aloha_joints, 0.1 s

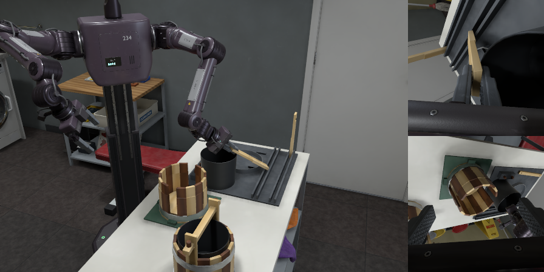R joints 117 41 -127 81 -58 54 73, 537 -186 1216, -18 54 -82, -86 32 40, 110. L joints 91 21 -146 86 -80 -13 -27, 437 395 985, -2 75 -66, -14 -65 -74, 10. Torso joints 923. Base. Camera 1727 -248 1778, -83 32 -45, 37 93 -1
[1.585, 0.360, -2.552, 1.494, -1.397, -0.234, -0.465, 0.09, 2.039, 0.724, -2.217, 1.414, -1.012, 0.949, 1.266, 1.00, 0.923, 0.000, 0.000, 0.000]

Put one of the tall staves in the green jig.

[1.644, 0.416, -2.552, 1.540, -1.389, -0.231, -0.498, 0.00, 2.040, 0.725, -2.217, 1.416, -1.012, 0.948, 1.267, 1.00, 0.923, 0.000, 0.000, 0.000]
